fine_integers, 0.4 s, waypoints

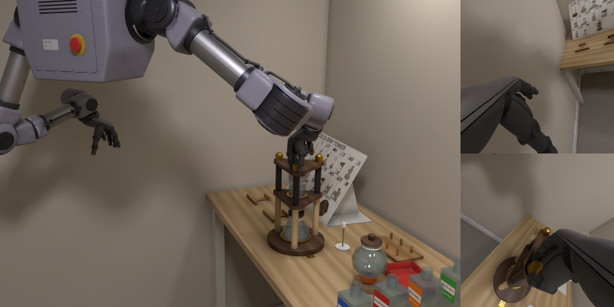R 402 -417 300, -1 -1 -100, 72 69 -2, 24, tips 16 28 124, 22 67 125, 5 67 125, -12 42 56, -28 40 51. L 333 306 291, 0 -1 -100, -100 1 0, 96, tips 15 12 123, 26 -105 124, 5 -106 125, -16 -106 122, -40 -102 103. Base. Camera -827 -835 706, 85 45 -27, 47 -88 -1
40227,-41692,29990,-12286,-28818,278,2418,1596,2765,12409,2222,6658,12520,500,6707,12507,-1170,4207,5610,-2774,4014,5073,33308,30591,29133,22123,-22238,125,9600,1501,1198,12309,2592,-10543,12444,500,-10619,12530,-1612,-10634,12168,-3973,-10203,10318,0,0,0

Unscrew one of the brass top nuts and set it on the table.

40422,-41373,30054,-23068,-21367,58,2805,1558,2541,12403,2209,6819,12515,500,6807,12507,-1170,4107,6110,-2774,3914,5473,33291,30630,29136,22212,-22217,8,9600,1500,1195,12310,2592,-10540,12445,500,-10616,12531,-1612,-10633,12168,-3972,-10201,10319,1,7,-4
